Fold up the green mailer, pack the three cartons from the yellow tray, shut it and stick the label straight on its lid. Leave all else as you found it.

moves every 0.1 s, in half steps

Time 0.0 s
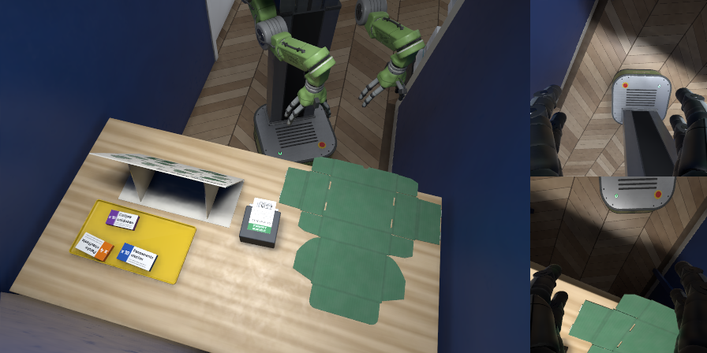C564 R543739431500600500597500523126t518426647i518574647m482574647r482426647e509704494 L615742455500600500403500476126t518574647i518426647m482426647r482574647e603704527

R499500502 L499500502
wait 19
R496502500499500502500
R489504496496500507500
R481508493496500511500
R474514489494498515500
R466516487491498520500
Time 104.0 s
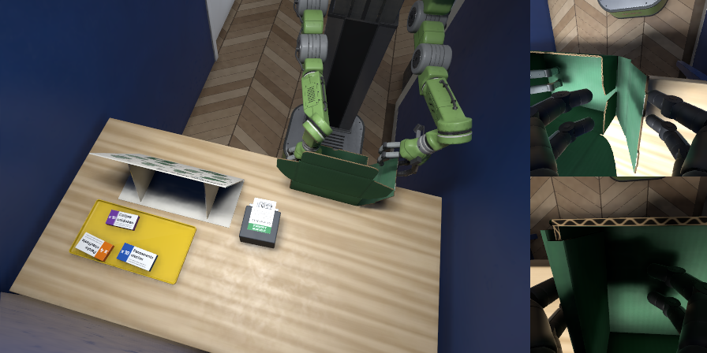C564 R541770394493600500597506475065t519459642i518540642m482542642r482459642e544701471 L612737379468594509591533476058t518540640i518465635m482465635r482543646e637690450

L594506457495500481500t500489500i500515498m500515498r500479496
Rm500496500 L598520462495500481500t500474491i500529491m500529491r500461487
Ri500512502 L596530466496500484500t500501497i500499497m500499497r500503497
L577542475t500508495i500489498m500489498r500513494
L547560486498500499500t500508497i500487500m500487500r500512492
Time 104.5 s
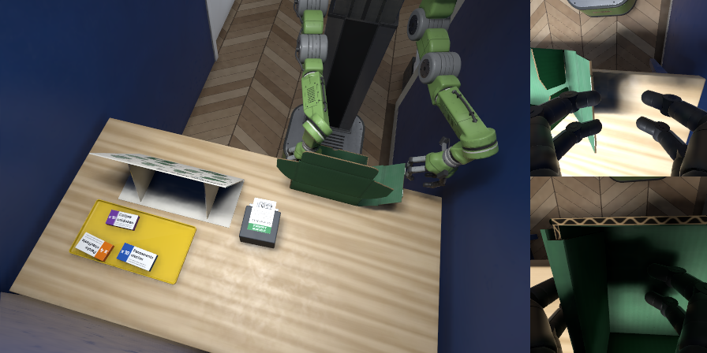C564 R541770394493600500597506475065t519459641i518540641m482539642r482459642e544701471 L635744371479598506594522475045t518533635i518471632m482471632r482532638e642691443

L508568498501500510500t500502496i500493499m500493499r500503492
Rm500499500 L470562508505500524500i500497500m500497500
L443548515509500536500t500501499
L428538521512498544500
Ri500513503 L423524520511498548500i500494503
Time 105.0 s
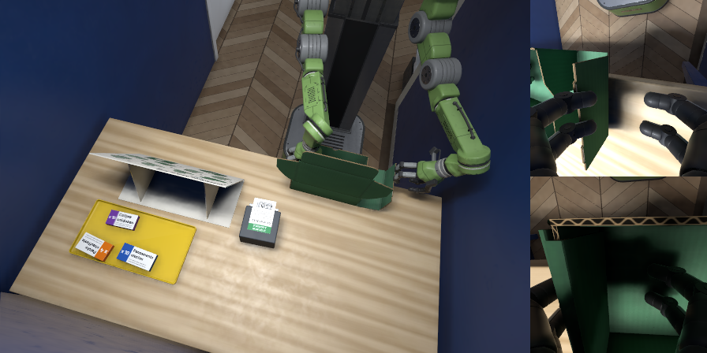C564 R541770394493600500597507475064t519459641i518540641m482539642r482459642e544701471 L625756373453587513584549478048t518533632i518469631m482467632r482533632e645696441

Rm500500501 L423512520512500551500
L440504516511500541500i500497502
Ri500513503 L470500508506498522500i500498501
Ri500513503m500501500
hold
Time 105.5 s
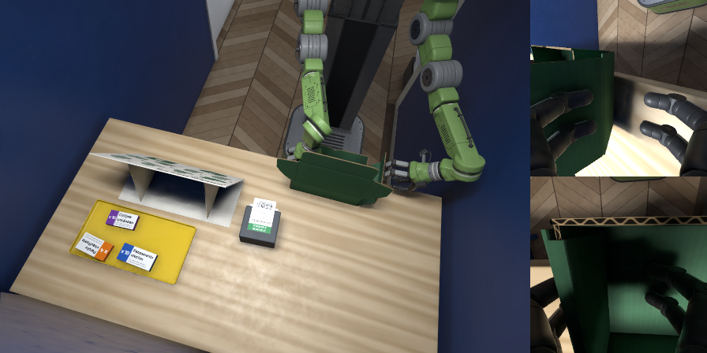C564 R541770394493600500597506475065t519459642i518540641m482540642r482459642e544701471 L614757376434573518571568482052t518533632i518465633m482467632r482533632e646697440

Li500500499
Ri500513503 L486500504502500508500t500500501i500501500m500499501r500501501
L463504511507500525500
L447504516508500530500
L442500517507500525500
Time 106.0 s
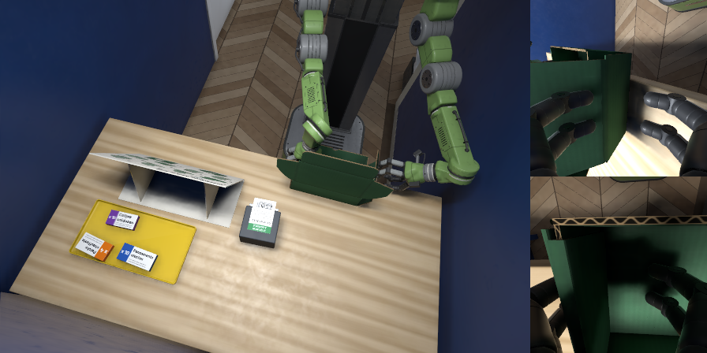C564 R540770394493600500597507475065t519459642i518540641m482540642r482459642e544700471 L607757378424561520559579485051t518533633i518466633m482466633r482534633e645698439

L440492516i500501499m500501499r500499499
Ri500514503 L439490518500500500500t500500499
L443488515499500495500
L448490514497500489500
Rm500501500e505506503 L459494511494500478500e477510528
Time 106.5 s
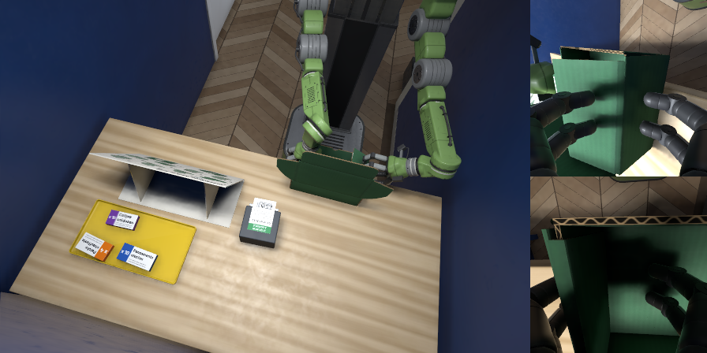C564 R540770394493600500597507475065t519459642i518541641m482540642r482459642e544700471 L593754382426564520562577484049t518533632i518468631m482468631r482533632e640699444

L472500509491500467500m500499501
Rm500501501 L484504504489500459500
L489508503488500454500
L490510501488500454500t500499500m500499500r500499499
Rm500501500 L492514502488500454500
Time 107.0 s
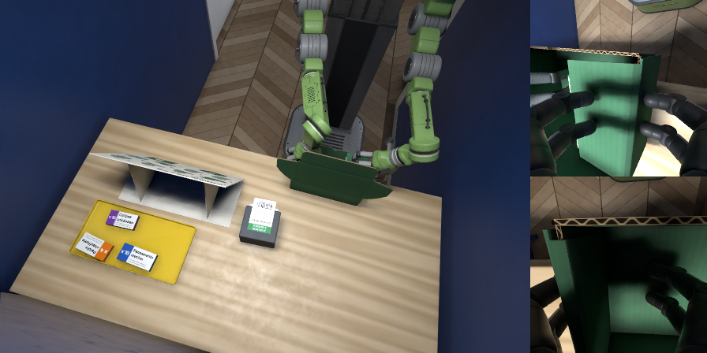C564 R540770394493600500597506475066t519459642i518541642m482541642r482459642e544700471 L590756382454588512585547478050t518533632i518467632m482467631r482532631e633700450

L493518500485500454500i500501500m500501500r500499500
Rm500501500 L496526502479500456500t500495499i500506498m500507498r500494499
L500528500476498458500
L502530501474498462500i500505499
Ri500513503 L503530502475498472500t500499500
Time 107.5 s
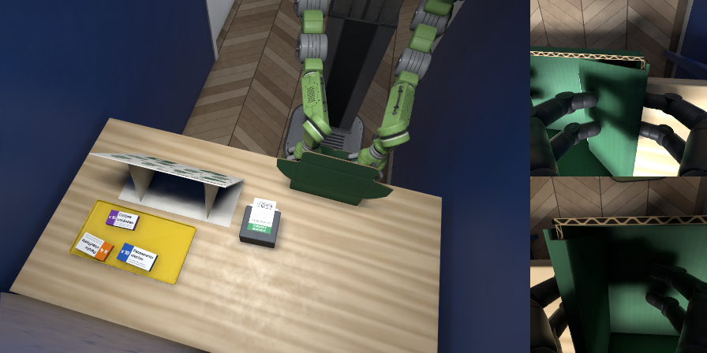C564 R540770394493600500597506475066t519459642i518541642m482541642r482459642e544700471 L590762382489599493596509474041t518529631i518472629m482473630r482528630e628702456

L507528504479498485500
L509526505482498494500t500495499i500506500m500505499r500493498
L510522506482498499500i500505499m500504499r500495498
L510522506482500499500
L509522505484500500500t500497499i500505499m500503499r500495499
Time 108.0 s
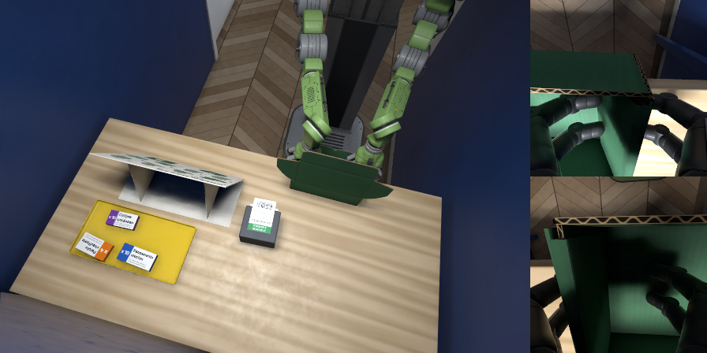C564 R540770394493600500597506475066t519459642i518541642m482541642r482459642e544700471 L592767383493597477597501475033t518525630i518476629m482477629r482524629e630708465

L508518502486500501500t500497499i500506499m500504499r500495499
L509516501487500502500t500496499i500507499m500505499r500494499
L509514501490500501500t500495499i500507499m500506499r500494499
L508510498t500495499i500507498m500506498r500493498
L508510498t500496499i500509498m500505499r500493498
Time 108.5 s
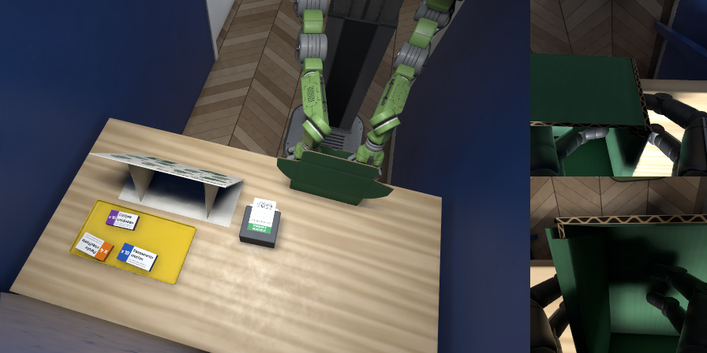C564 R540770394493600500596506474066t519459642i518541642m482541642r482459642e544700471 L593768383492595469597500475024t518519629i518479628m482482628r482519628e632710471

Ri500512503 L511510497t500496499i500510498m500506498r500493498
Rm500499500 Li500511497m500507497r500493497
Lt500496499m500508497r500492497
Ri500511503 Lt500496498i500512496m500509496r500492496
Lt500495498i500513496m500510496r500491496
Li500514495m500511495r500490496
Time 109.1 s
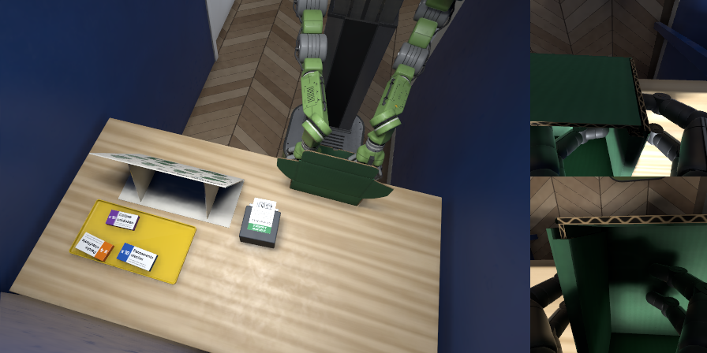C564 R540770394494600500596506474067t519459642i518542642m482541642r482459642e544700471 L594768383491595469597501475023t518518629i518479628m482482628r482518628e633710471

Ri500510503 L511510497501502503500t500495497r500490495
L514506496502502508500t500494497i500515494m500512494r500489494
L515504497505500512500i500516493m500513493r500489494
L516500496504500514500t500494497i500516492m500514492r500489494
Ri500509503 L515498495504500514500m500513493r500489495
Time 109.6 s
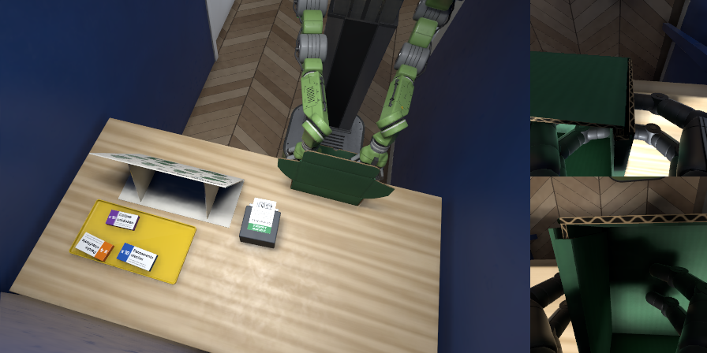C564 R540770394494600500597506475068t519459642i518543642m482541642r482459642e544700471 L595769382483594471596509475014t518515627i518485628m482485627r482514627e634711472

Ri500508503 L512496495504500514500i500512493m500512493
Ri500507503 L512494495502500513500t500496498m500512493r500491495
Ri500506503 L512494495502500513500i500509495m500512493r500491495
Ri500505503 L509494496501500510500t500497499i500508495
Ri500503503 L508494498501500505500t500489497i500515493m500518490r500485493
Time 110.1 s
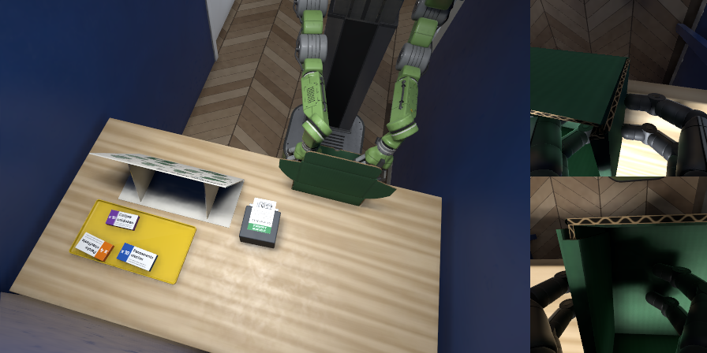C564 R541770394494600500597506474070t519459642i518546642m482541642r482459642e544700471 L597768382474593473595520475007t518513626i518490626m482488627r482510626e636711472

Ri500502503 Lm500519490r500484493
Ri500500503 Li500517491m500521487r500484491
L501500498499500497500t500489494i500518488m500522485r500483489
Ri500499503 L497504498496500486500t500489493i500519487m500523483r500483488
Ri500498503 L493506500494500478500t500488493r500482487
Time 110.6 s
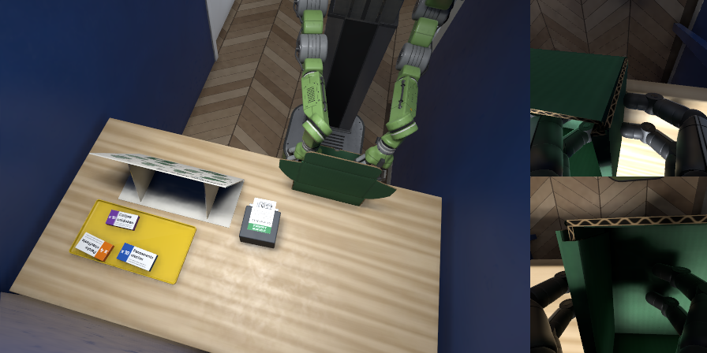C564 R541770394494600500596506474070t519459642i518545642m482541642r482459642e544700471 L597768382478594472596515475005t518511628i518490628m482488629r482510628e635710472

Ri500497503 L490510501492498477500t500488492i500520486m500523482r500481486
Ri500497503 L490510501494498483500t500487492r500479485
Ri500497503 L493510500498500492500
Ri500497503 Lt500486491i500520486m500522482r500477483
hold
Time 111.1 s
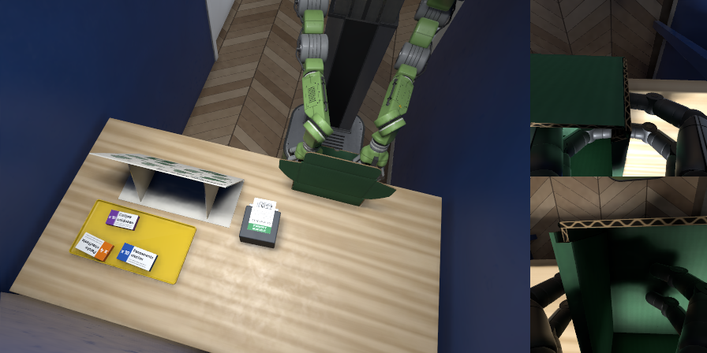C564 R541770394494600500596506474068t519459642i518543642m482541642r482459642e544700470 L597768382491594468597501475005t519511628i518490627m482490628r482511628e634710472

Ri500496502 Li500521485m500523481r500476482
R492508509
R490482510
R489446507t500504495i500492493m500494492r500506492 L495510501
R492406502t500510490i500489487m500489489r500511489e501472503
R498386503t500510490i500491488r500509490e501466498
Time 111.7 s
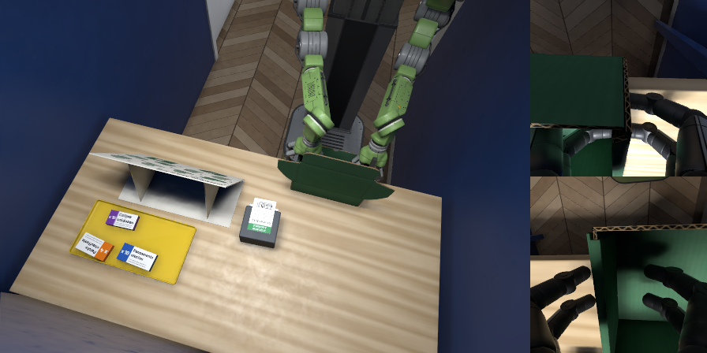C564 R539760395492600500596508474053t519465636i518533637m482534635r482466635e544697472 L596768382490594469597501475005t519511628i518490627m482490628r482511628e633710472

R507382500t500509498i500495501m500493500r500507500 Le500506500
R533406487498496487500t500494506i500502499m500501499r500499499
R572448463493488464500t500495501i500499498m500500498r500500499
R598478446490482446500t500500495i500500496
R607490439487478439500t500505494i500499498r500501499
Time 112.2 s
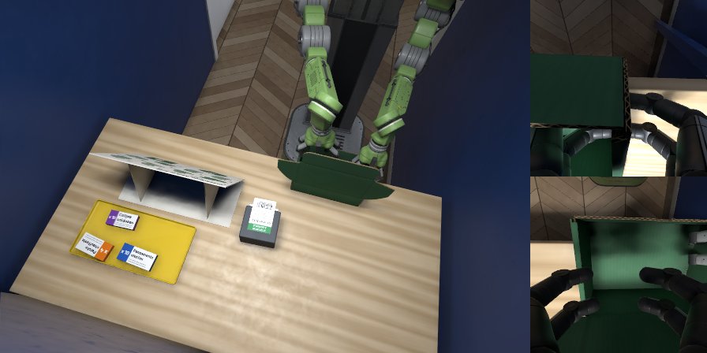C564 R553741389512599496597487481046t519467633i518529631m482529631r482470631e544690467 L596768382490594468597501475005t519511628i518490627m482490628r482511628e633711472

R607490439485478438500t500506498i500491496m500491497r500509496
R607492439484478435500t500511498i500481492m500481492r500519492
R608498442487484446500t500501499i500501500m500501500r500499500
R610508446490492469500t500497500i500508503m500508503r500492503 Li500521487
R617516450494498487500r500489504
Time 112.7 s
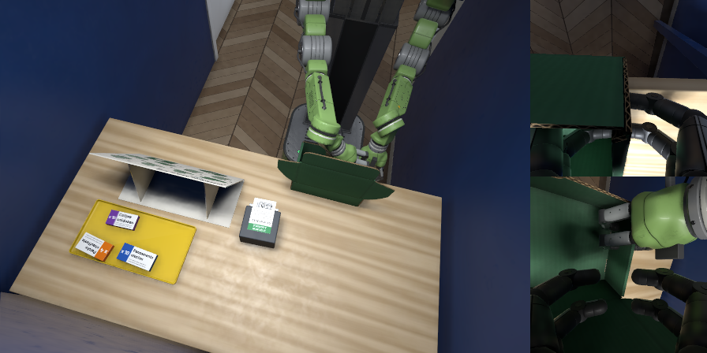C564 R579740375554584493584446498030t519474630i518521628m482521628r482479628e545689455 L596768382490594468597501475005t519511628i518490627m482490628r482511628e633711472

R620520452496500495500i500505502
R595524463
R548532481
R511536497
R498528503
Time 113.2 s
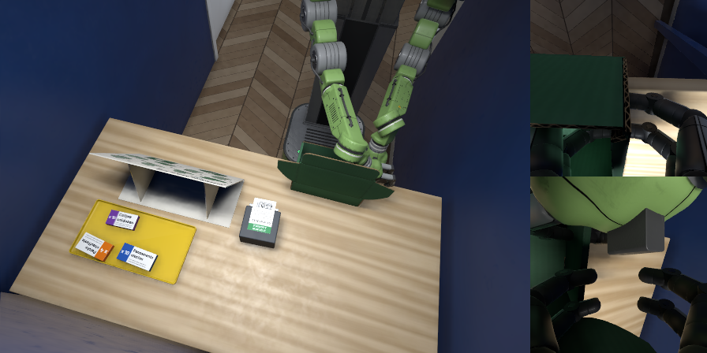C564 R600748366557582492582443500042t519471631i518528631m482528630r482471630e553687447 L596768382490594469597502475005t519511628i518490627m482490628r482511628e633711472

R498520503
R500520504
R500526504
R501532505t500496503r500498501
R501532505r500496502 Lm500523480r500475481
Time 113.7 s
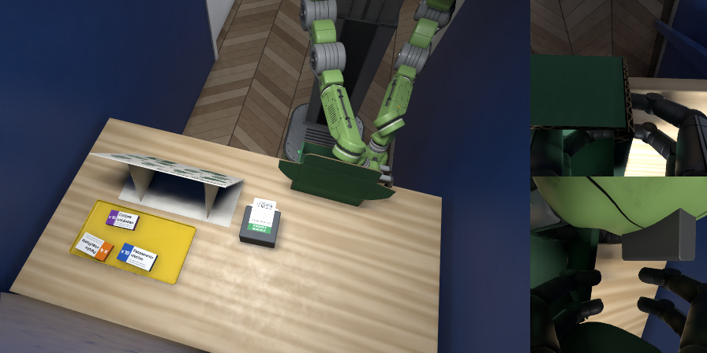C564 R600750366556582490583444500036t519476627i518528631m482528630r482475628e553688447 L596768382490594469597502475005t518511628i518490627m482490628r482512628e633711471

Rt500492505r500494503
Rt500490506r500493504
Rt499489507r500491504
Rt499488507r500490505
Rt499487508r500490505
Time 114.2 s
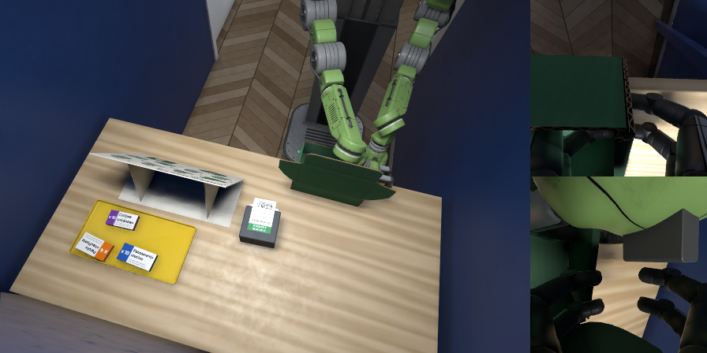C564 R600750366555583490583444500036t518476627i518528631m482528630r482476628e553688447 L596768382490594469597502475005t518511628i518490627m482490628r482511628e633711471

Rt500486508r500489505
Rt500485508r500488504
Rt500485508r500488504
Rt500485508
Rt500484508r500489503
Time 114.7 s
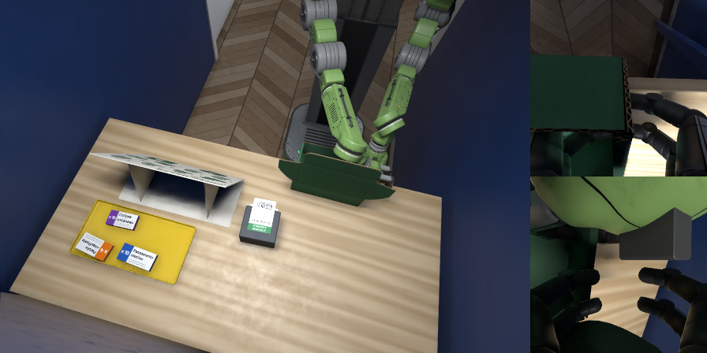C564 R600750366555583490583445500039t518474629i518528631m482528630r482472631e553688447 L596768382490594469597502475005t518511628i518490628m482490628r482511628e633711471

R500518507r500489503
R498488508t500484507r500489503
R484466512502500497500t500481506i500504501m500505501r500487502
R464454518502502501500t500484503r500496500
R435458529504506509500t500502499i500504501r500504499 L496510495
